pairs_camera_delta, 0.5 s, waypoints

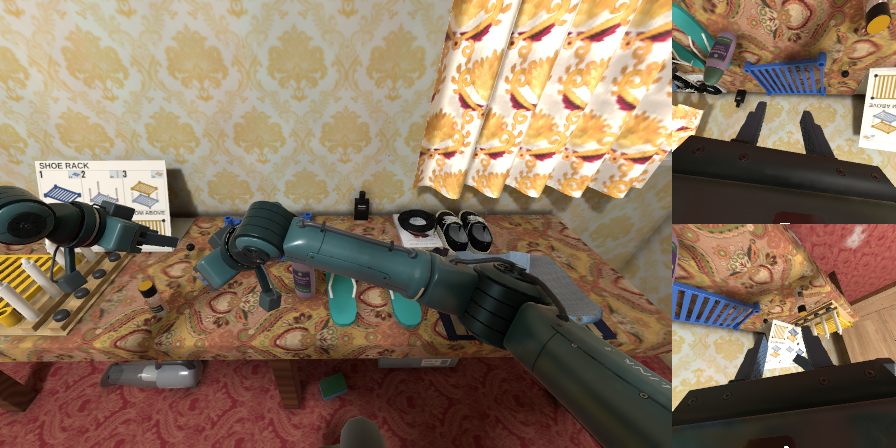R -210 81 492, -59 35 73, -54 50 -67, 46. L -346 28 537, 27 19 94, -92 -24 31, 46. Base. Camera 634, 0 -80 -60

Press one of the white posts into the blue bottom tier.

R: position x=+0 y=+0 z=+0 | L: position x=+0 y=+0 z=+0 | base forward=+38 left=+78 turn_left=+3.9
